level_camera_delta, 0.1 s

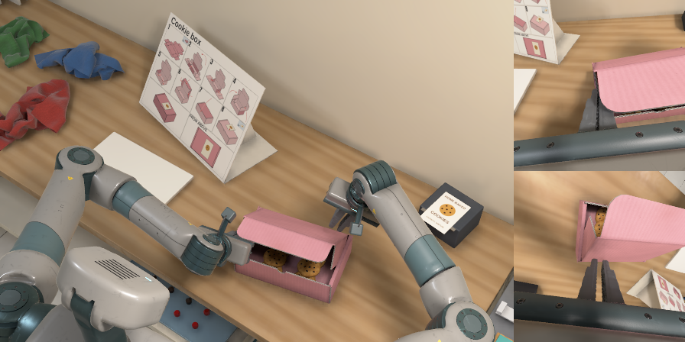R 158 1397 1081, -21 93 31, -89 -31 33, 9. L -63 1467 1102, 29 67 69, 92 2 -40, 2. Base. Camera 1581, -1 75 67, 100 2 0

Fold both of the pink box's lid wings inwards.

R465505538482496522501 L500501501500500500498 B500500500
